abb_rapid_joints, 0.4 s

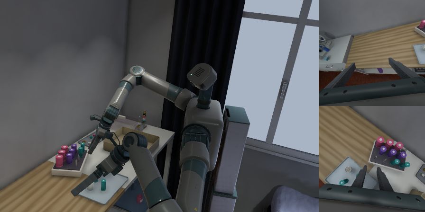R joints 107 23 -120 111 69 -55 -100, 644 -53 178, 41 12 -91, 30 -95 1, 38. L joints -6 76 39 141 -109 94 29, 469 491 370, 67 11 -73, -8 -97 -22, 128. Torso joints 730. Base. Camera 139 1345 1059, 9 -93 -36, -99 -14 10
T_ROB_R: MoveAbsJ [106.5,22.9,-120.4,111.0,68.5,-55.3,-100.4], vmax, fine, tool0;
T_ROB_R: g_MoveTo 37.9;
T_ROB_L: MoveAbsJ [-6.0,76.3,38.7,141.0,-108.7,94.4,29.2], vmax, fine, tool0;
T_ROB_L: g_MoveTo 128.0;
Set_torso [729.8];
Set_base [0.0,0.0,0.0];

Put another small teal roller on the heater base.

T_ROB_R: MoveAbsJ [99.3,17.3,-122.0,114.2,56.3,-55.8,-91.6], vmax, fine, tool0;
T_ROB_L: MoveAbsJ [-6.1,76.3,38.6,141.1,-108.8,94.3,29.3], vmax, fine, tool0;
Set_base [0.0,-0.2,0.0];
